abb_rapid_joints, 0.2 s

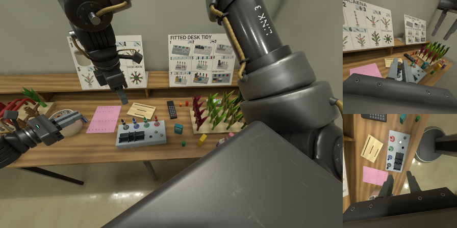R joints 127 8 -109 101 -70 33 93, 479 -59 348, 0 0 -100, -100 0 0, 36. L joints 74 56 -91 113 -5 7 -106, 557 123 278, 37 -90 -21, -92 -38 0, 13. Torso joints 709. Base. Head -32 52. Camera 114 -39 658, 52 -33 -79, -53 -85 0
T_ROB_R: MoveAbsJ [126.6,7.9,-108.6,101.2,-69.7,33.1,93.4], vmax, fine, tool0;
T_ROB_R: g_MoveTo 35.9;
T_ROB_L: MoveAbsJ [74.0,55.6,-91.2,113.4,-4.8,7.5,-105.9], vmax, fine, tool0;
T_ROB_L: g_MoveTo 12.5;
Set_torso [709.2];
Set_base [0.0,0.0,0.0];
Set_head [-31.9,51.9];

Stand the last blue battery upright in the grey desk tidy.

T_ROB_L: MoveAbsJ [70.9,50.4,-92.1,116.5,-4.5,-1.0,-107.8], vmax, fine, tool0;
T_ROB_L: g_MoveTo 0.0;
